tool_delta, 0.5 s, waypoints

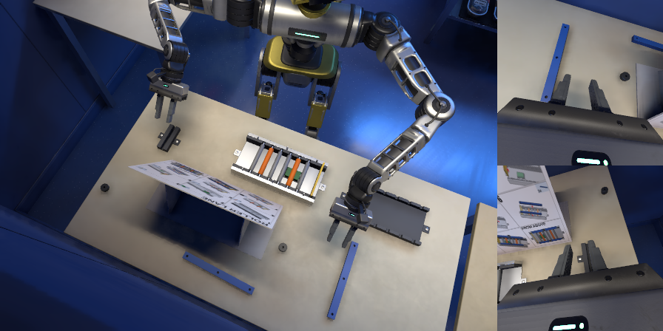R -267 977 592, -27 70 -66, -93 0 38, 30. L 275 1041 206, -29 71 -65, -91 0 41, 36. Base. Camera 1979, 1 92 40, 100 -1 0

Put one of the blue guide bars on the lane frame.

R500500500500499500500 L506434543499501501503 B500500500
